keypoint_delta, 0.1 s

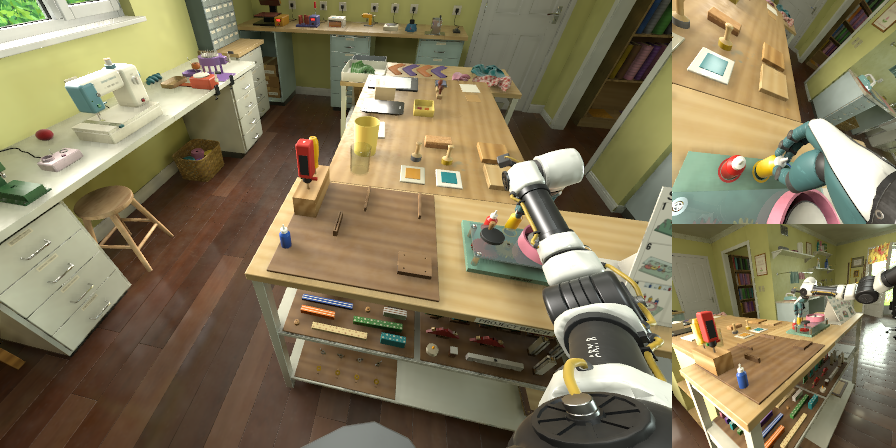R 506 520 602, 0 100 0, 61 0 79, 10, tips 16 36 124, 24 61 125, 6 60 125, -10 43 56, -22 42 51. Base. Head -23 42. Camera 617, 0 69 73, 100 0 0

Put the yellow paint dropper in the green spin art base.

R500511498510500507498499491t501513496i499493498m500493497r500500500l501499501 B500500500
